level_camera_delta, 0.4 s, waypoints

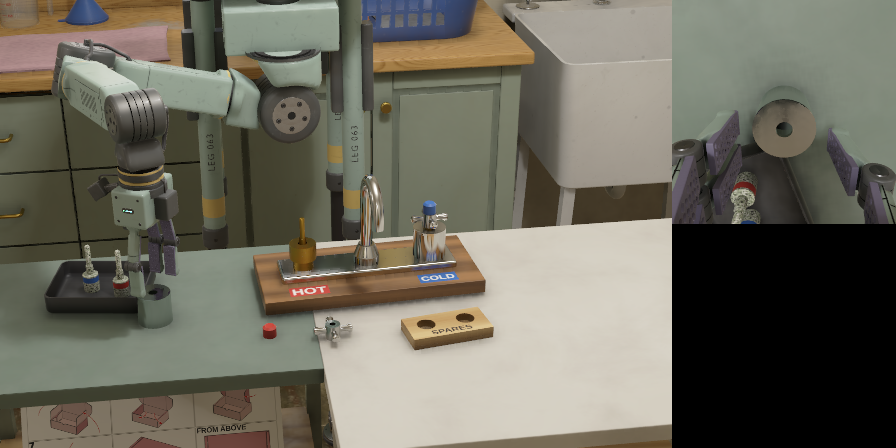R -283 760 1412, 0 100 0, -37 0 -93, 63. Camera 838, -1 44 90, 100 2 0

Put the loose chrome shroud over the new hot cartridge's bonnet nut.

R501530500500500500500
